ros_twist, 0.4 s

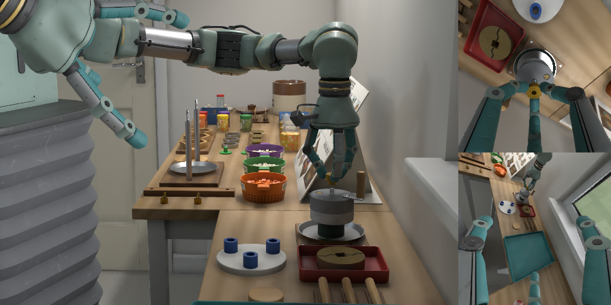R 455 -126 1199, 27 81 -51, 96 -27 8, 142, tips 0 -82 147, 71 41 147, -71 41 147. L 511 428 963, 0 0 -100, -100 -1 0, 21, tips 0 18 146, 17 -10 146, -16 -9 147. Base. Camera 881 -715 1277, -45 87 -22, 89 46 -1

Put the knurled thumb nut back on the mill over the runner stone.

right_twist: {linear: {x: 0.000, y: 0.000, z: 0.000}, angular: {x: 0.00, y: 0.00, z: 0.00}}
right_gripper: {position: 0.142}
right_thumb: {thumb_x: 0.000, thumb_y: 0.000, thumb_z: 0.000}
right_index: {index_x: 0.000, index_y: 0.000, index_z: 0.000}
right_middle: {middle_x: 0.000, middle_y: 0.000, middle_z: 0.000}
left_twist: {linear: {x: -0.001, y: 0.000, z: -0.029}, angular: {x: 0.00, y: 0.00, z: 0.00}}
left_gripper: {position: 0.006}
left_thumb: {thumb_x: 0.000, thumb_y: 0.000, thumb_z: 0.000}
left_index: {index_x: 0.000, index_y: 0.000, index_z: 0.000}
left_middle: {middle_x: 0.000, middle_y: 0.000, middle_z: 0.000}
cmd_vel: {linear: {x: 0.000, y: 0.000}, angular: {z: 0.000}}
